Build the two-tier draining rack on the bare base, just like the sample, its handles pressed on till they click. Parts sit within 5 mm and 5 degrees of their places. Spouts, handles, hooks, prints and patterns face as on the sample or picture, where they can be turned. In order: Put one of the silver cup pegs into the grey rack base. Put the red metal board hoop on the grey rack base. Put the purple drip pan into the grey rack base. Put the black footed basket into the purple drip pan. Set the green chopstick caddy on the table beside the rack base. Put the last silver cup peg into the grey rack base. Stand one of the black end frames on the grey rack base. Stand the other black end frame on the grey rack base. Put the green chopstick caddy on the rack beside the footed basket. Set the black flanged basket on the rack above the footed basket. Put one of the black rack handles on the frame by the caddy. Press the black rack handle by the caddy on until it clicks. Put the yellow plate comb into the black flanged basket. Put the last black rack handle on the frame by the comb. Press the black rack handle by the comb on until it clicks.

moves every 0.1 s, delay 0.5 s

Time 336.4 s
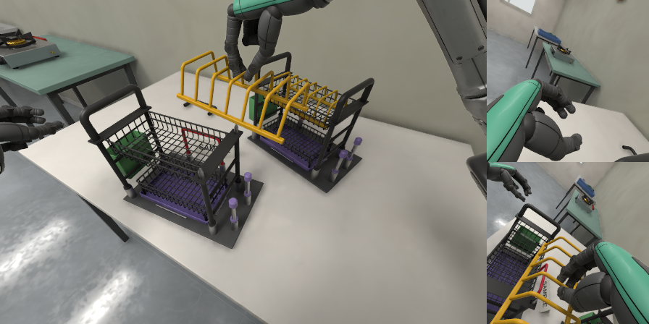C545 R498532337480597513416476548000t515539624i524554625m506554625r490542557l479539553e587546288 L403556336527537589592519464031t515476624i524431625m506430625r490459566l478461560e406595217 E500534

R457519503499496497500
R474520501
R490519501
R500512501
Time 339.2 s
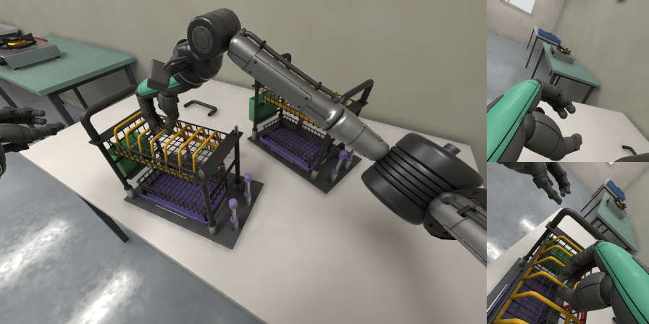C545 R459561338486599504408485537000t515538624i524554625m506554625r490542557l479539553e558551294 L403556337527537589591519464031t515476624i524431625m506430625r490459566l478461560e407596217 E500534

Rt500495500i500506500m500506500r500499502l501500501
Rm500506500r500498503l500500503
Rr500499506
Rr500499504l500500503
Rl500501503
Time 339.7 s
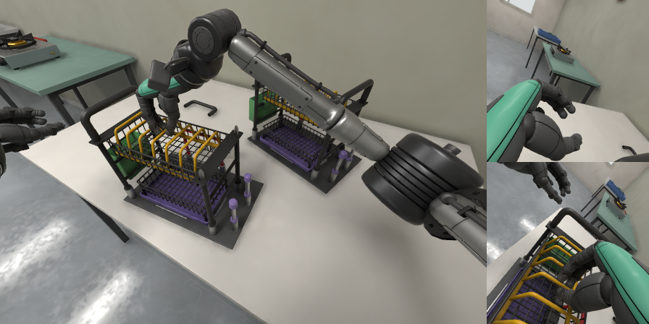C545 R459562338486599504408485537005t515536625i524556625m506556626r490542557l478539554e558552294 L403556337527537589591519464031t515476624i524431625m506430625r490459566l478461560e407596217 E500534

Rr500500502l501500502
Rr500500502l501500502
Rr500500502
Ri499500500r500500502
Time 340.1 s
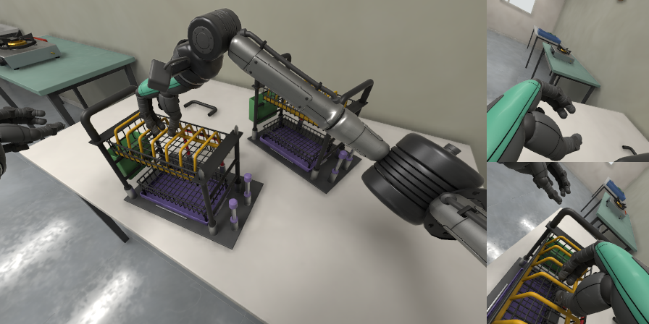C545 R459561338486599504408485537015t515531625i524562625m506562626r490540561l478539556e558552294 L403556337527537589591519464031t515476624i524431625m506430625r490459566l478461560e407596217 E500534

Rr500500502
hold
hold
R501491500
R502482499e500488503
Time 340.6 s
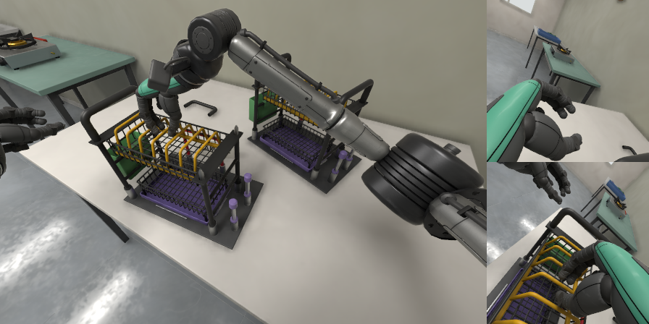C545 R459561338486599504408485537016t515531625i524562625m506562626r490540565l479539559e558552294 L403556337527537589591519464031t515476624i524431625m506430625r490459566l478461560e407596217 E500534

R502471498e499482504
R502465497500502499500
R498457493500505499500
R493452489499508498500
R489449485499510497500
R488448484499511497500
